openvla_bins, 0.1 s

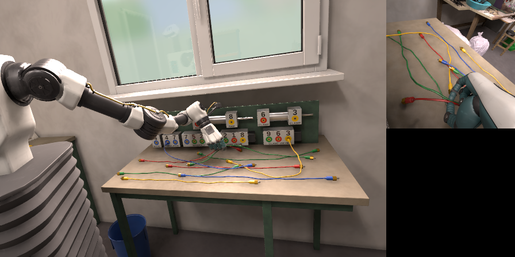R 141 98 1065, 43 76 49, 28 40 -87, 0, tips 17 38 106, 20 55 108, 7 45 63, -10 43 56, -22 42 51. Base. Camera 478, -14 -95 -29

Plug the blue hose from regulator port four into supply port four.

128 131 127 133 137 132 0 128 128 128 128 128 128 128 128 128 128 128 128 128 128 128 128 128 128
